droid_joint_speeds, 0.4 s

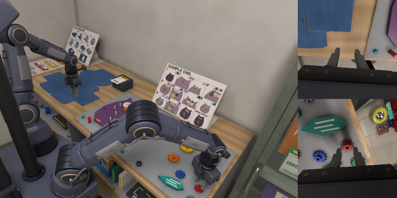R joints 38 30 -2 78 -16 59 -13, 422 -548 54, 0 0 -100, -34 -94 0, 30. L joints -19 11 -37 112 -15 54 -8, 375 331 112, 0 0 -100, 0 -100 0, 38. Torso joints 508. Base. Camera -141 -694 799, 65 53 -55, 67 -74 7

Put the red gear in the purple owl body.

[0.02, 0.09, -0.01, 0.01, 0.00, -0.11, 0.00, 0.73, 0.00, 0.00, 0.00, 0.00, 0.00, 0.00, 0.00, 0.65, 0.000, 0.000, 0.000, 0.000]
